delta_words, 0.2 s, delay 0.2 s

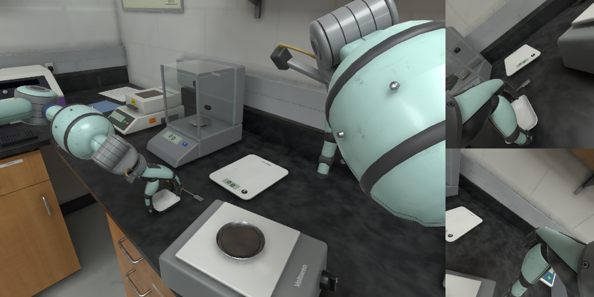R 195 212 375, 0 100 0, 72 0 69, 96, tips 15 -12 123, 21 106 124, 4 106 125, -13 107 122. L -155 471 575, 1 100 2, -69 2 -72, 65, tips 15 -7 124, 21 -89 125, 4 -87 126, -13 -88 122. Camera 488, 1 47 88, 100 -1 0

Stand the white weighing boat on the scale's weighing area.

R right 0 tipaway 0 L right 3 up 31 away 2 close 14t500493500i500504500m500501500r500502500
